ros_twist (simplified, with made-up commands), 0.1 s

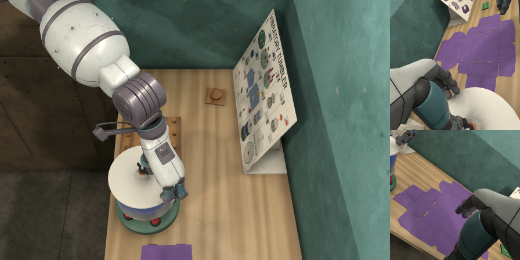R 563 -149 207, 0 -1 -100, 100 0 0, 119, tips 21 -14 152, 30 130 154, 6 130 154. L 736 175 225, -11 17 -98, -59 78 20, 47, tips 18 -24 153, 34 -91 155, 9 -91 154. Base. Camera 756 -258 1098, 7 55 -83, 100 -8 3

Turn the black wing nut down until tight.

right_twist: {linear: {x: 0.000, y: 0.000, z: 0.000}, angular: {x: 0.00, y: 0.00, z: 0.00}}
right_gripper: {position: 0.119}
right_thumb: {thumb_x: 0.000, thumb_y: 0.000, thumb_z: 0.000}
right_index: {index_x: 0.000, index_y: 0.000, index_z: 0.000}
right_middle: {middle_x: 0.000, middle_y: 0.000, middle_z: 0.000}
left_twist: {linear: {x: -0.009, y: -0.006, z: 0.002}, angular: {x: 0.00, y: 0.00, z: 0.00}}
left_gripper: {position: 0.043}
left_thumb: {thumb_x: 0.000, thumb_y: 0.000, thumb_z: 0.000}
left_index: {index_x: 0.000, index_y: 0.000, index_z: 0.000}
left_middle: {middle_x: 0.000, middle_y: 0.000, middle_z: 0.000}
cmd_vel: {linear: {x: 0.000, y: 0.000}, angular: {z: 0.00}}
